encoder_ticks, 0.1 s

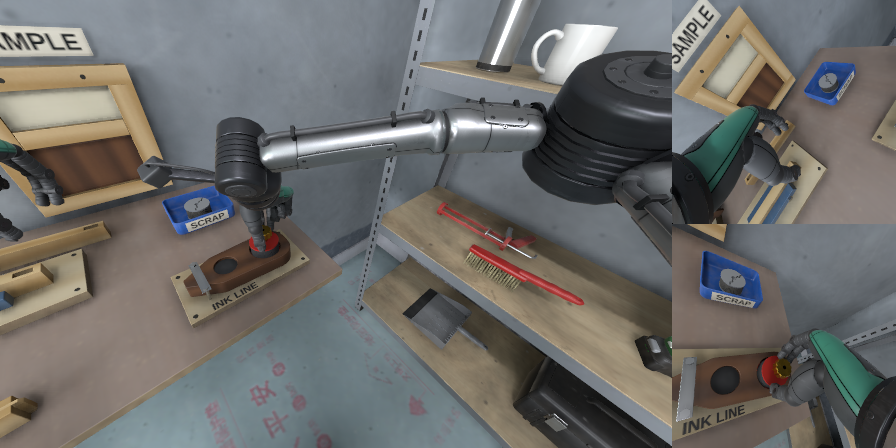R joints 125 21 -106 101 68 -78 93, 569 2 76, -2 0 -100, 99 -16 -2, 40, tips 15 19 124, 24 74 125, 6 74 125, -10 42 59, -22 41 54. L joints 99 72 -65 111 72 -78 37, 573 301 157, 1 0 -100, -100 1 -1, 60, tips 15 -9 124, 23 -84 126, 6 -84 125, -10 -40 66, -21 -39 59. Torso joints 131. Base. Camera 214 -23 393, 73 -23 -64, -24 -97 7
3468,2290,838,3201,2826,1165,3109,40,15,19,124,24,74,125,6,74,125,-10,42,59,-22,41,54,3175,2866,1307,3308,2865,1164,2471,60,15,-9,124,23,-84,126,6,-84,125,-10,-40,66,-21,-39,59,131,0,0,2048

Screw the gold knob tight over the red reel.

3444,2399,856,3241,2850,1371,2745,41,15,19,124,24,75,125,6,74,125,-10,42,63,-22,41,57,3176,2866,1307,3307,2865,1164,2470,60,15,-9,124,23,-84,126,6,-84,125,-10,-40,65,-21,-39,59,130,0,0,2048
